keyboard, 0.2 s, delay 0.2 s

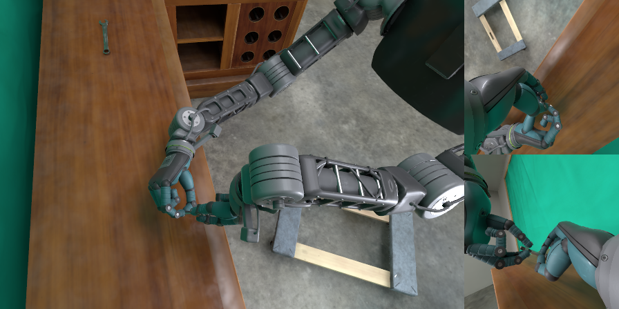R -28 574 184, 33 42 -85, -62 -58 -53, 0, tips 18 35 106, 20 50 107, 6 45 63, -10 43 56. L 5 547 189, -82 57 10, -58 -82 -4, 4, tips 16 -36 124, 24 -56 124, 6 -55 125, -10 -43 56. Base. Camera 1629, 11 85 51, 99 -13 0

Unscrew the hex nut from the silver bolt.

R> thumb -1 0 -1 L> a1 r1 k1 e1 thumb 0 7 2 index 1 -5 1 middle 0 -5 2
